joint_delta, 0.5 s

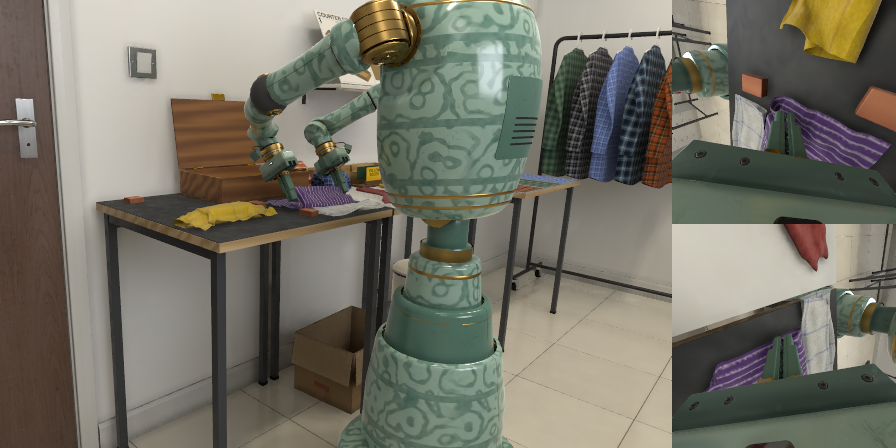R joints 84 11 -119 51 -90 103 90, 452 -139 838, -56 0 -83, -83 -1 56, 2. L joints 73 10 -91 52 136 -113 -12, 452 85 839, -52 -7 -85, 85 -2 -52, 2. Torso joints 357. Base. Camera -597 1108 1094, 64 -74 -22, -75 -66 4

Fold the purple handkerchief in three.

R432379443213500645289501 L485394509263544419421501 B500500500
